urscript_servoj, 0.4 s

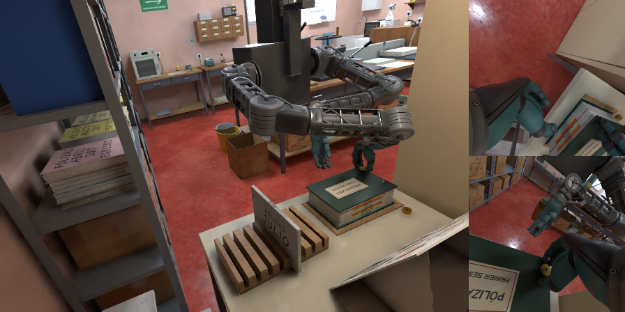R joints 81 23 -91 74 120 -91 -103, 487 -54 86, -1 1 -100, -89 46 1, 33, tips 14 23 124, 24 71 125, 6 70 125, -10 40 66. L joints 64 25 -105 134 16 -81 -99, 342 -53 60, 80 -55 -25, 20 -14 97, 41, tips 15 -19 124, 21 -74 125, 4 -75 125, -13 -75 121. Torso joints 304. Base. Camera 918 -785 569, -78 43 -45, 54 83 -12
servoj([1.4112, 0.3949, -1.5968, 1.2834, 2.0986, -1.5846, -1.8045]) # right
rq_move(168) # right
set_thumb([0.014, 0.023, 0.124]) # right
set_index([0.024, 0.071, 0.125]) # right
set_middle([0.006, 0.070, 0.125]) # right
set_ring([-0.010, 0.040, 0.066]) # right
servoj([1.1115, 0.4438, -1.8373, 2.3413, 0.2845, -1.4187, -1.7260]) # left
rq_move(147) # left
set_thumb([0.015, -0.019, 0.124]) # left
set_index([0.021, -0.074, 0.125]) # left
set_middle([0.004, -0.075, 0.125]) # left
set_ring([-0.013, -0.075, 0.121]) # left
set_torso([0.304])
set_base([0.000, 0.000, 0.0000])

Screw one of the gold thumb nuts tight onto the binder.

servoj([1.4276, 0.3710, -1.6163, 1.2629, 2.0923, -1.6106, -1.8426]) # right
rq_move(166) # right
set_thumb([0.015, 0.022, 0.124]) # right
set_middle([0.006, 0.071, 0.126]) # right
servoj([1.1129, 0.4452, -1.8361, 2.3430, 0.2865, -1.4181, -1.7272]) # left
set_thumb([0.015, -0.018, 0.124]) # left
set_index([0.021, -0.075, 0.125]) # left
set_middle([0.004, -0.076, 0.125]) # left
set_ring([-0.012, -0.075, 0.121]) # left
set_base([0.000, 0.000, -0.0003])
